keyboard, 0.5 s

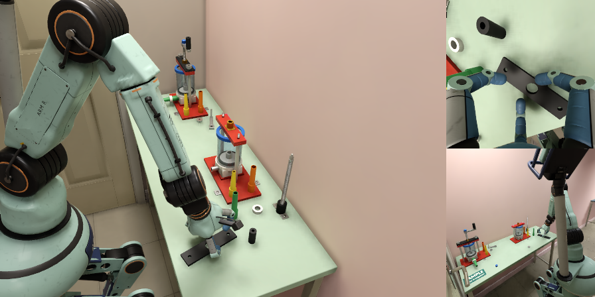R 4 717 547, 27 94 20, -75 34 -56, 52, tips 0 -34 135, 29 17 134, -29 17 135. Base. Camera 741, 2 60 80, 100 -3 0

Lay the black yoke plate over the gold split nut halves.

> f9
